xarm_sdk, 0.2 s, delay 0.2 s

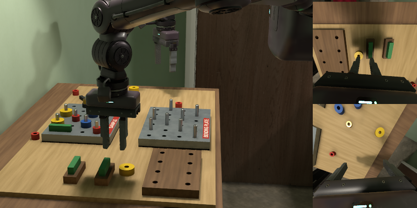R 444 -334 119, 0 0 -100, 50 -87 0, 110. L 500 280 90, 0 0 -100, 100 -9 0, 28. Base. Camera 297 1242 523, 11 -94 -33, -99 -11 0
right.set_servo_cartesian([444.0, -334.0, 119.1, 180.0, 0.1, 29.9])
right.set_gripper_position(850)
left.set_servo_cartesian([499.5, 279.9, 89.7, -180.0, 0.1, 85.0])
left.set_gripper_position(219)
base.move(0.0, 0.0, 0.0)

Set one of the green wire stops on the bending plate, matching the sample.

right.set_servo_cartesian([443.9, -333.4, 119.4, 180.0, 0.1, 29.9])
left.set_servo_cartesian([519.6, 300.9, 77.6, -179.9, 0.1, 89.9])
base.move(0.0, 0.1, 0.0)
